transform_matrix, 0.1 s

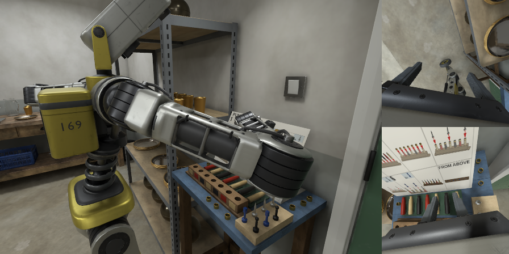R 495 -222 156, 55 14 -83, 6 -99 -13, 35. L 120 471 144, 0 0 -100, 78 -63 0, 110. Base. Camera -79 -628 482, 54 80 -28, 83 -56 -2
right matrix: 0.836 0.062 0.546 0.495 -0.021 -0.989 0.144 -0.222 0.549 -0.132 -0.825 0.156; gripper: 0.035
left matrix: 0.625 0.780 -0.004 0.120 0.780 -0.625 0.002 0.471 -0.001 -0.005 -1.000 0.144; gripper: 0.110
base: 0.000 0.000 0.000

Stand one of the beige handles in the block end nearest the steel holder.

right matrix: 0.896 -0.007 0.444 0.479 -0.040 -0.997 0.065 -0.228 0.442 -0.076 -0.894 0.143
left matrix: 0.625 0.780 -0.004 0.120 0.781 -0.625 0.002 0.471 -0.001 -0.005 -1.000 0.144
